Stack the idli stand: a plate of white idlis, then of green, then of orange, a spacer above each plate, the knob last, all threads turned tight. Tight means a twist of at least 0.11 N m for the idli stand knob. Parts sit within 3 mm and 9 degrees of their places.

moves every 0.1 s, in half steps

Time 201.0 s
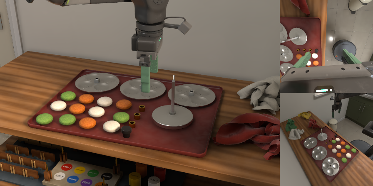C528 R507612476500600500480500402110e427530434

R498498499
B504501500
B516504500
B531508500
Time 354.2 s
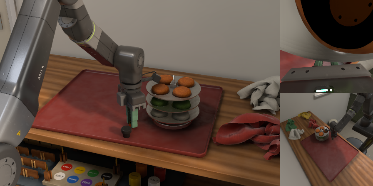C528 R493673518501600500546500411021e453546470

R499468497
R503440499498500504500
R510414503497500505500
R518400505495500509500
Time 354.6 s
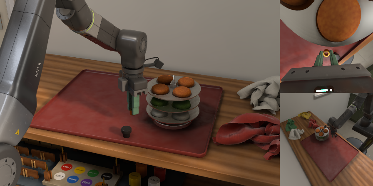C528 R495658518498600499546500411021e451541464

R525396504494500511500
R536402508495498509500
R547410514497498505500
R567422520500500500500
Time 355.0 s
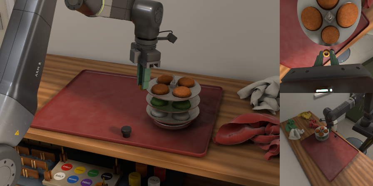C528 R504637521492600496547500411021e453538460

R582436526503500495500
R590452528505500491500
R589464529506500489500
R570484522505502491500
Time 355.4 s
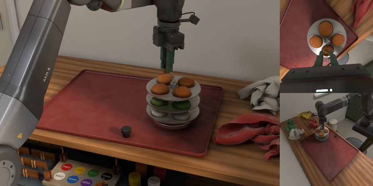C528 R523627528498600499546500411021e461544463

R543504512504500493500
R518508505
R504502502
hold
hold
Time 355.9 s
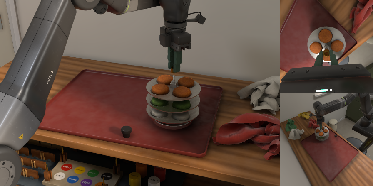C528 R528628529500600500546500411021e464547465

R497510496
R497522496
R498530499
R498532499
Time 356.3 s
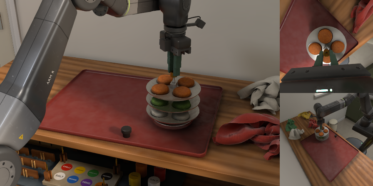C528 R527633529500600500546500411021e464548465

R498528499
R499522497
R499512497
hold
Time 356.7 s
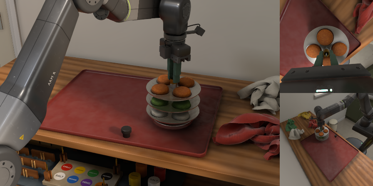C528 R528638529500600500546500411021e465549466

hold
R498500499500500500515
hold
hold
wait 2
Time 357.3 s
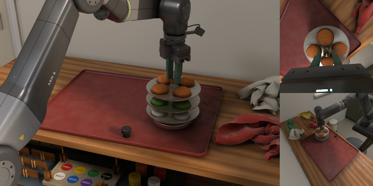C528 R527638529500600500546500411036e465549467

hold
R497488496
R496472495
R482464488502500501504
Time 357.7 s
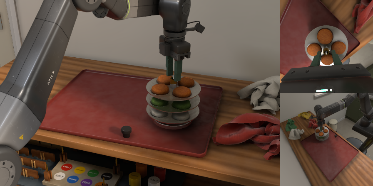C528 R527634528500600500546500411036e465548466

R458468473502498501500
R439486458500496500507
R427512445
R426536440
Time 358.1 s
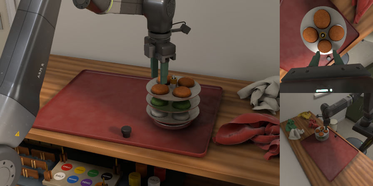C528 R513634519500600500548500412043e457538458

R427550442499502502500
R430558449499502502504
R432566457500502500500
R435570465
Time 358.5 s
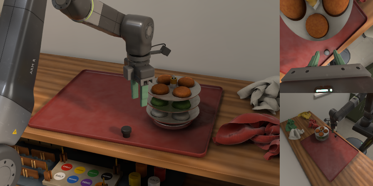C528 R498648508500600500547500412047e450533453

R439574470500502500500
R453566477
R474550486
R488530493
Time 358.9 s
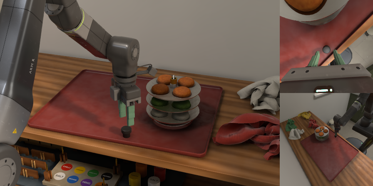C528 R489661504500600500546500411047e448534457

hold
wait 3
R501500498
hold
R501500498
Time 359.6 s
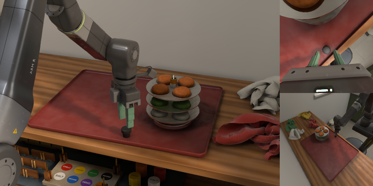C528 R489662504500600500546500411047e448535457

hold
hold
R499514497
R499530497
R501536498
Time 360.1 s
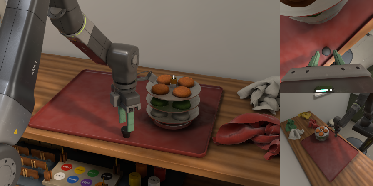C528 R489667504500600500546500411047e449536459

R501530498
R499518497
hold
hold
hold
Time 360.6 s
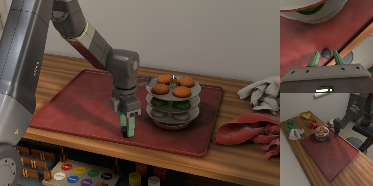C528 R489670504500600500546500411047e451538462

R500500500500502500460
R500500500500502500460
R499498497500500500460
R499498497
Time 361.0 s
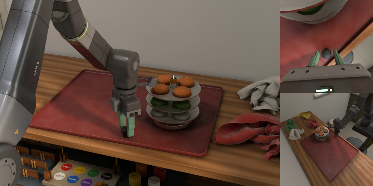C528 R489670504500600500545500411045e451539462

R499498497500500500460
R501500498500500500490
R501490498500500500490
R501474498500500500490
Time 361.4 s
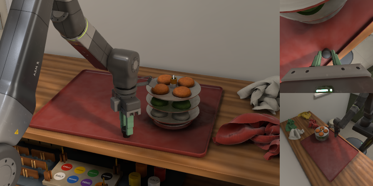C528 R489670504500600500545500411032e450538462

R502456501500496500500
R509440505500486500500
R519428510499472502500
R533422518498454504500
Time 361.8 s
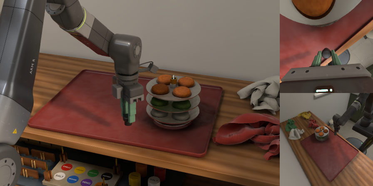C528 R492657506499600500555500417032e448534456

R542422523498442504500
R546426525496436503500
R548430526496436503500
R548434528497436501500
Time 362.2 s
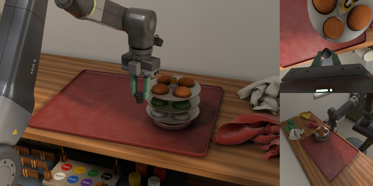C528 R502641511498600497587500451032e451533454

R552440530498436499500
R556448535500436500500
R559456538503436499500
R560460541504436500500
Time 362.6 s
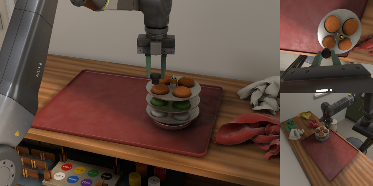C528 R514629520500600496600500498032e456538458

R559468538506438501500
R555478537506440501500
R543492530504454500500
R525506518503472499500
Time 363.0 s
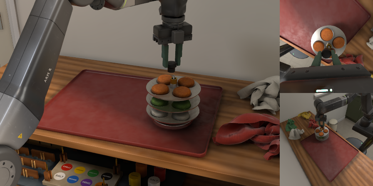C528 R526624528500600499592501540032e463545463

R510510507503486499500
R502506501
hold
hold
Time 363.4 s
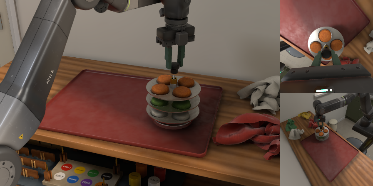C528 R528626529500600500589500545032e464547464

hold
hold
hold
R496496498
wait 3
R498504499
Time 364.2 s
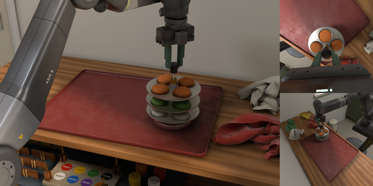C528 R527626529500600500589500545032e464546464

R498510499
R499514497
R499514497
R499514497
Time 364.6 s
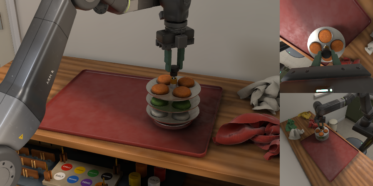C528 R527629529500600500589500545032e464547465

R498512499
R498506499
hold
hold
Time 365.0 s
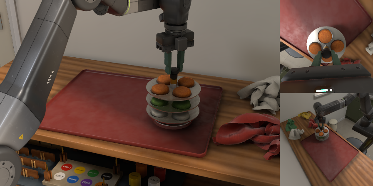C528 R527630529500600500589500545032e464547465

R498502499500522500500
R498502499500548500500
R498502499500572500500
R498502499500592500500
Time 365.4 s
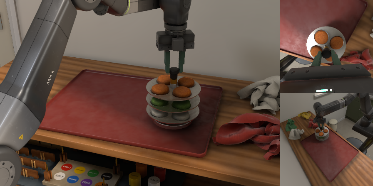C528 R528630529500600500600500505032e464547465

R498502499500602500500
R498502499500606500500
R498502499500606500500
R498502499500604500500
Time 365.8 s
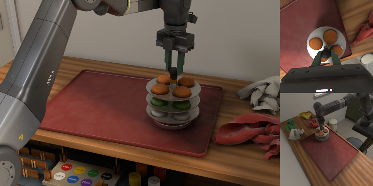C528 R528630529500600500574500432032e464547465

R498502499500604500500
R498502499500606500500
R498502499500606500500
R499502497500604500500
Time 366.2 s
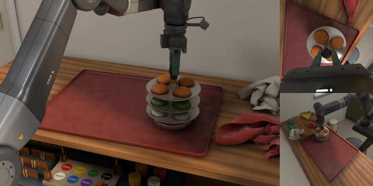C528 R528630529500600500503500400032e464548465

R499502497500604500500
R499502497500604500500
R499502497500604500500
R499502497500606500500
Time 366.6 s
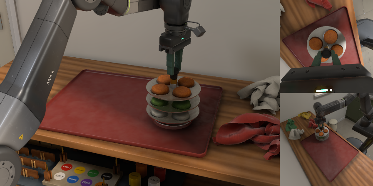C528 R528630529500600500432500427032e464547465

R499502497500606500500
R499502497500604500500
R499502497500604500500
R499502497500602500500
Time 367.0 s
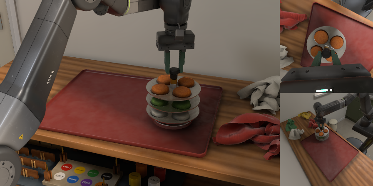C528 R528630529500600500400500497032e464547465

R499502497500584500500
R499502497500560500500
R499502497500532500500
hold
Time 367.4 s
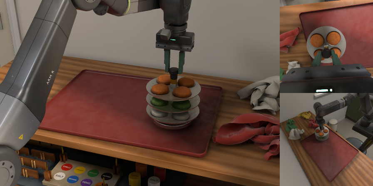C528 R527630529500600500406500534032e464547465

hold
R499502497500502500510
hold
hold
hold
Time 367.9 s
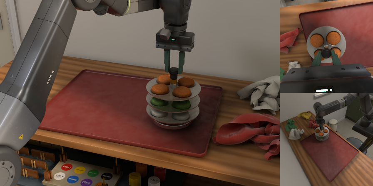C528 R527630529500600500406500535032e464547465

hold
hold
R496496498500496500500
R498496499500476500500
